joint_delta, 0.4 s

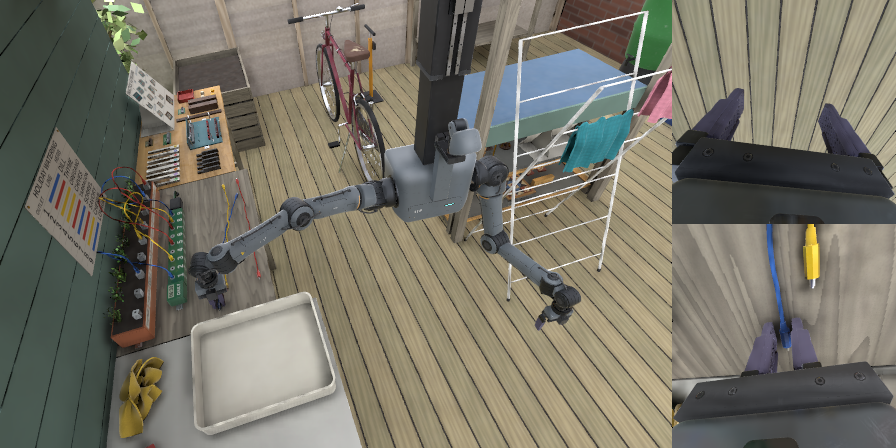R joints -39 121 -36 32 -32 75 76, 286 -890 814, 6 -5 -100, -12 99 -5, 21. L joints 14 4 20 84 -8 -99 -12, 494 392 442, 0 0 -100, 0 100 0, 94. Torso joints 103. Base. Camera 1092 -520 1976, -67 7 -74, 20 98 -9

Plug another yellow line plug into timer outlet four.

R563517452517468518463500 L499500500501500500500500
